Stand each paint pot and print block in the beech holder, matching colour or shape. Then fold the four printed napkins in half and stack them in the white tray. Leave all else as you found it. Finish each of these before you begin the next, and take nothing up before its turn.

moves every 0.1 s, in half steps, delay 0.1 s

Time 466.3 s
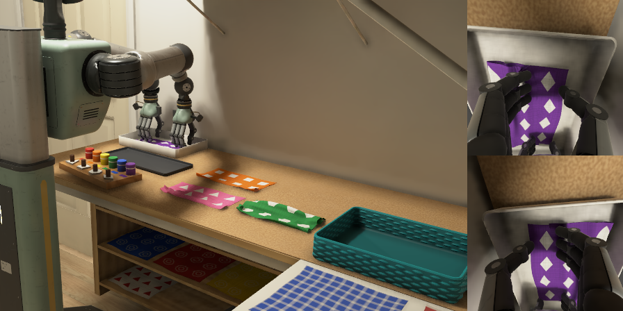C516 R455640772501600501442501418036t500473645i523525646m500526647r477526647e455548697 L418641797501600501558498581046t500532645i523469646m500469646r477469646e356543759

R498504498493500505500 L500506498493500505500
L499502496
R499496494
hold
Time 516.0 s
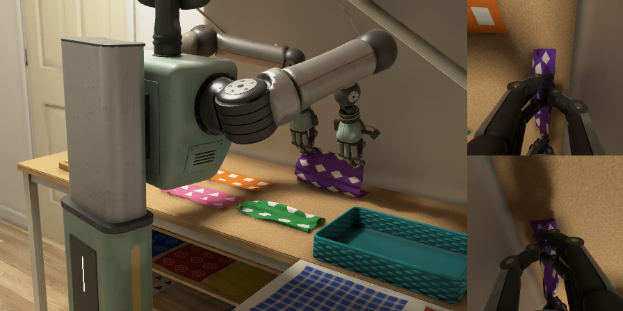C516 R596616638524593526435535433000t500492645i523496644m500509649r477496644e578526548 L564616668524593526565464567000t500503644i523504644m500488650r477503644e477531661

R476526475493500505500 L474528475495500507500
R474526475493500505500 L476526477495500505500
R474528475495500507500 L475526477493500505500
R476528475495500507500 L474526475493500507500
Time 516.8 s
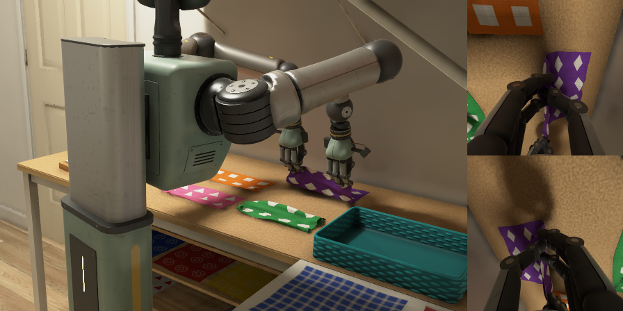C516 R585629627516597517433523430000t500493645i523496644m500509649r477496644e581531546 L554629657516597517568477570000t500503644i523504644m500488650r477503644e475537663

R476526475493500507500 L474526475493500507500e506502497
R476528475493500505500 L476528475493500505500
R474530475493500505500 L475530477495500505500
R476528475493500507500 L475528477495500507500
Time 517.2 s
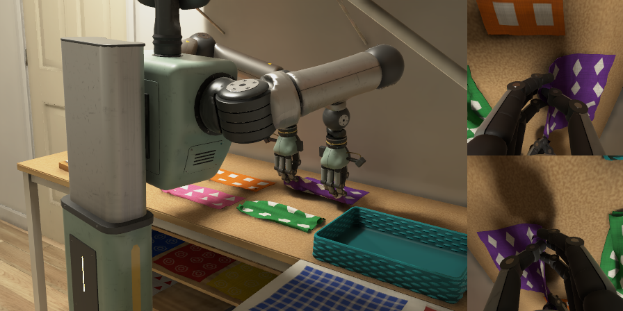C516 R580635622511599512432517429000t500493645i523496644m500509649r477496644e582534546 L549636652512599512569483571000t500503644i523504644m500488650r477503644e476537663

R478524477495500507500 L479524479493500507500
R481522479495500505500 L481522481493500505500
R486516484495500505500 L484516484495500505500
R491510491 L488508490
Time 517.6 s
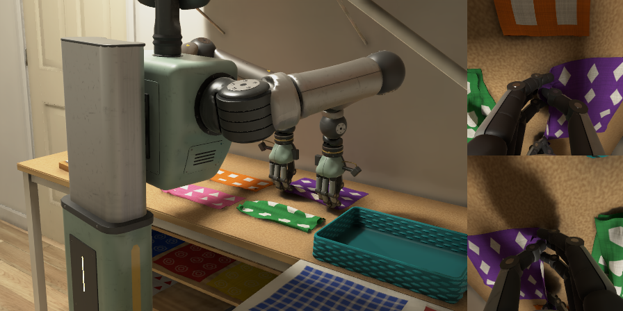C516 R576641617507599508431510428000t500493645i523496644m500509649r477496644e583537546 L545642647507599507569490572000t500503644i523504644m500488650r477503644e476541664

R495504495 L493502495
hold
R498498498
hold
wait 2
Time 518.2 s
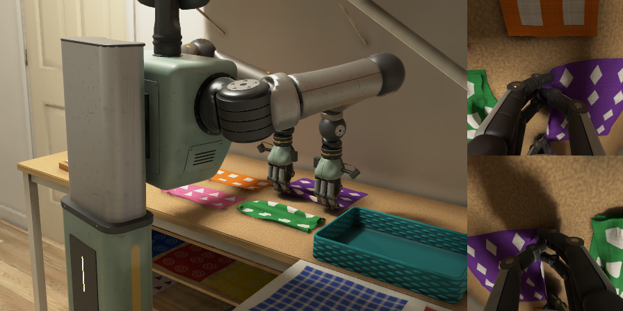C516 R575642616506600507431509428000t500493645i523496644m500509649r477496644e583538546 L544642646506600507569491572000t500503644i523504644m500488650r477503644e476541664

hold
R498498500 L498500500
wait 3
R497498496t500511494i500502500m500488494r500501500 L496496499t500493496i500498500m500514494r500499500
R495496495t500500497i500512502m500498496r500511502e495494507 L493496497t500504499i500489502m500504496r500489502
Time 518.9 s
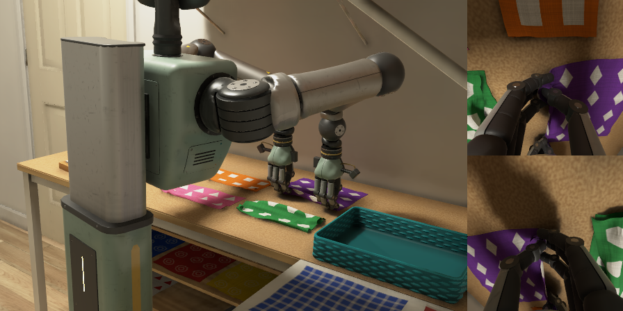C516 R575642617506600507431509428000t500493645i523496644m500509649r477496644e583538546 L544643646506600507569491572000t500503644i523504644m500488650r477503644e476542664

R495494495t500488500i500515502m500509498r500522503 L493496495t500516501i500483502m500493497r500486501
R495494495t500484501i500518502m500512498r500518502 L495494495t500520501i500478502m500490497r500482501
Rt500484501i500517501m500512499r500516501 L497494494t500519501i500483501m500489498r500484501
R497498496t500491500i500512501m500507500r500509500 Lt500511501i500488501m500494500r500488501
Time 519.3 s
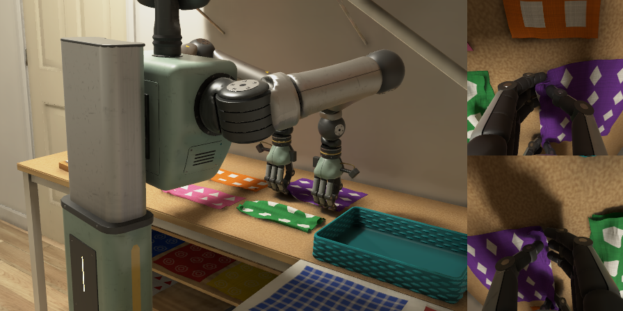C516 R574641616506600507431509428012t500485645i523510646m500515647r477512646e583536545 L543642646506600507569491572012t500514644i523489646m500484647r477490645e475541664

Rr500506500 L498498498t500505500
R498498498 Lt500501500i500498500
hold
hold
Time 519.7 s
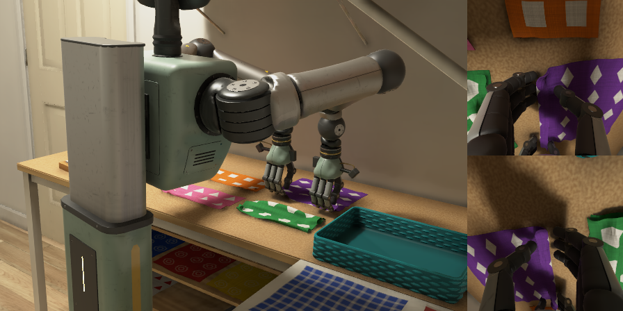C516 R574641615506600507431509428027t500477645i523521647m500522647r477522646e583536545 L543642645506600507569491572028t500524645i523478647m500478647r477479647e475541664

R493492495 L493492493
R490484489 L490486489
R490474489498500500500 L490476487498498502500
R493470493498498502500 L490470489498496502500
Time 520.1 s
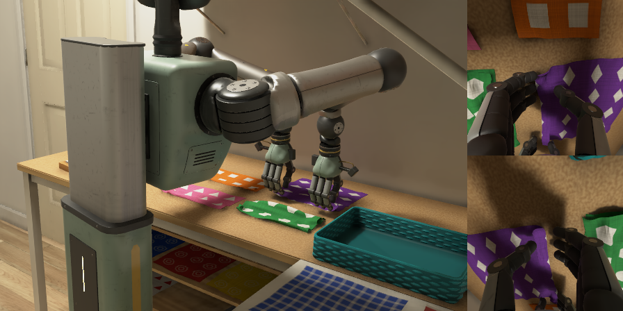C516 R573639614506600507431509428028t500476645i523522647m500522647r477522646e583535544 L542640644506600507569491572028t500524645i523479646m500478647r477479647e474540665

R501470506497496505500 L498470498496496503500e503472492
R509472519495494505500 L507474509495494505500e510464484
R514476526494494503500 L515476518495494505500e514474484
R518482528496494503500 L515482520497494505500e511492490
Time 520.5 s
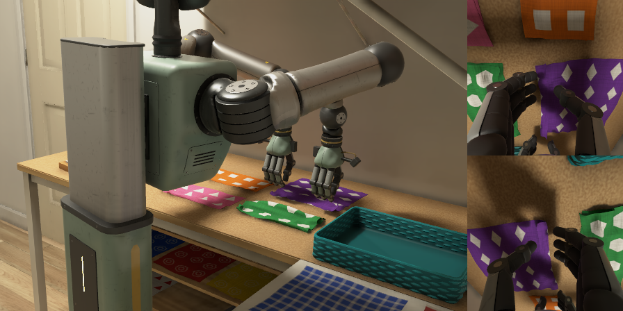C516 R574633616503600504434505425028t500476645i523522647m500522647r477522646e582532545 L542634645503600504566495575028t500524645i523479646m500478647r477478647e475534663

R520490529496496503500 L515490522496496503500e513504492
R520496529496496503500 L517496522496496503500
R518500530498496502500 L518498526498496502500
R521500531498496502500 L518500526498498502500
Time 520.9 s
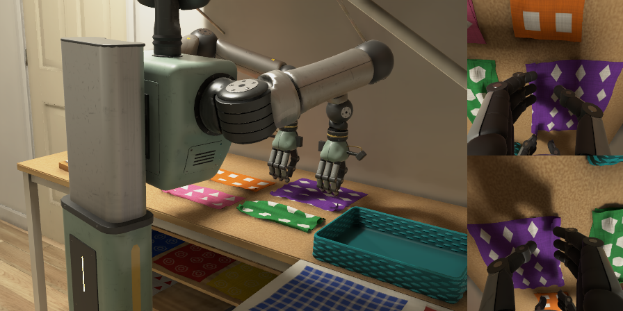C516 R578631623501600501436501423028t500476645i523522647m500522647r477522646e578532552 L546632650501600501564499577028t500524645i523479646m500478647r477478647e477534661

R520502529498498502500 L518504526496498503500
R518506528498498502500 L518506526496496503500
R518512526498496502500 L518510524498496502500
R518516526498496500500 L515516520
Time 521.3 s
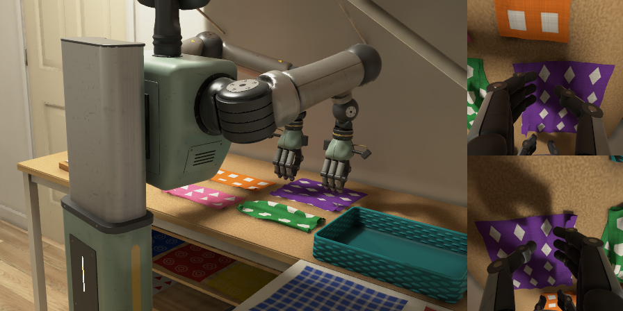C516 R583633630498600499438498422028t500476645i523522647m500522647r477522646e574535559 L550633656499600498562502578028t500524645i523479646m500478647r477478647e481535659

R517518520498498500500 L513518518500498500500
R512518516 L510518515498498500500
R510514511 L508514511
R505508507 L505510505
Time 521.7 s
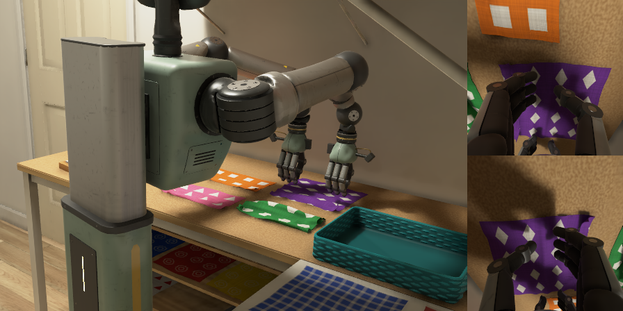C516 R587637635498600498439497421028t500476645i523522647m500522647r477522646e569540567 L553637660498600497561504579028t500524645i523479646m500478647r477478647e484539657

R502502502500500500500 L502504502
R498500498
L498498498500498500500
hold
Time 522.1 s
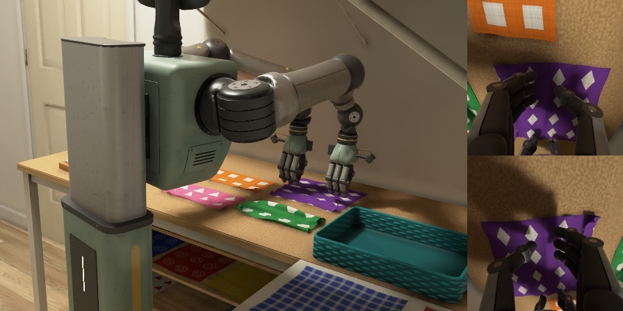C516 R587638636498600498439497421028t500476645i523522647m500522647r477522646e567541569 L554639661498600497561503579028t500524645i523479646m500478647r477478647e486540656

hold
R497502496 L498502498
R497506496 L497504496
R497510494 L497508496
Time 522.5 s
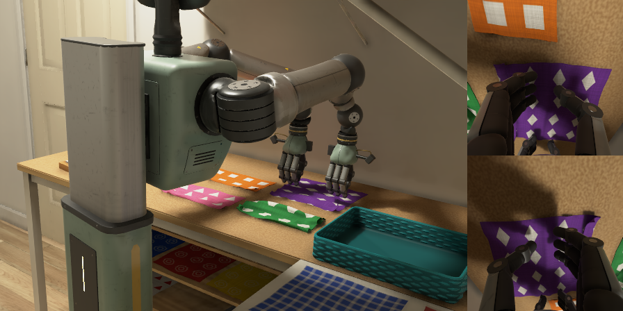C516 R587638636498600498439497421028t500476645i523522647m500522647r477522646e567541569 L554639661498600497560504580028t500524645i523479646m500478647r477478647e486541656

R497512494 L497512494
R497512496 L495514495
R497512496 L495512497
R497512496 L497510496
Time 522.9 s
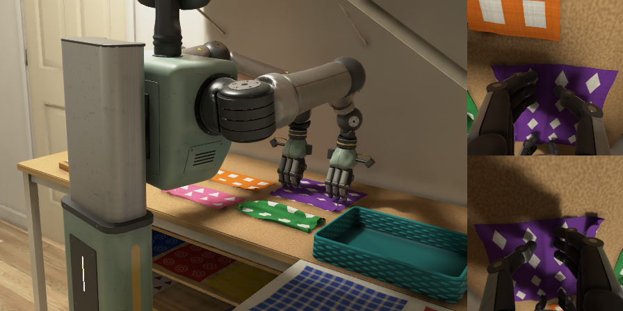C516 R587641635497600498439497421028t500476645i523522647m500522647r477522646e567543569 L554642660498600497560504580028t500524645i523479646m500478647r477478647e486542656

R497510496 L497510496
R499508496 L498508498
R499504496 L498504500
hold
